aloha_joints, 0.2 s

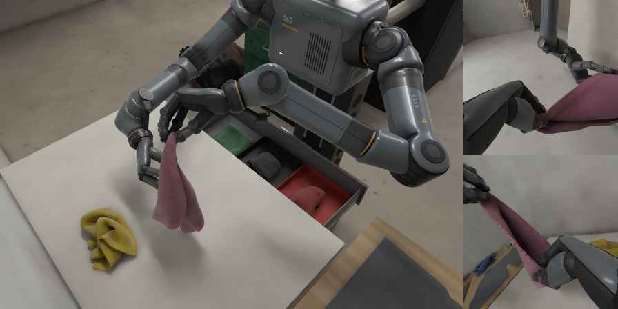R joints 37 29 -24 85 99 -56 20, 617 13 289, -40 85 -34, 90 43 0, 0, tips 17 38 124, 24 51 125, 6 50 125, -13 47 121. L joints 49 56 -39 124 35 -48 -23, 636 60 478, 89 6 -45, -11 99 -10, 0, tips 15 -39 124, 24 -51 125, 6 -51 126, -13 -48 121. Torso joints 638. Base. Camera 872 490 953, -46 -49 -74, -73 69 0
[0.856, 0.981, -0.687, 2.167, 0.606, -0.843, -0.396, 0.00, 0.015, -0.039, 0.124, 0.024, -0.051, 0.125, 0.006, -0.051, 0.126, -0.013, -0.048, 0.121, 0.640, 0.506, -0.421, 1.477, 1.732, -0.976, 0.351, 0.00, 0.017, 0.038, 0.124, 0.024, 0.051, 0.125, 0.006, 0.050, 0.125, -0.013, 0.047, 0.121, 0.638, 0.000, 0.000, 0.000]

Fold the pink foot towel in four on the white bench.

[0.863, 0.974, -0.688, 2.163, 0.606, -0.862, -0.382, 0.00, 0.021, -0.074, 0.107, 0.022, -0.031, 0.116, 0.006, -0.038, 0.119, -0.013, -0.048, 0.121, 0.641, 0.512, -0.422, 1.483, 1.728, -0.978, 0.355, 0.00, 0.022, 0.073, 0.107, 0.022, 0.030, 0.114, 0.006, 0.039, 0.119, -0.012, 0.047, 0.121, 0.638, 0.000, 0.000, 0.000]
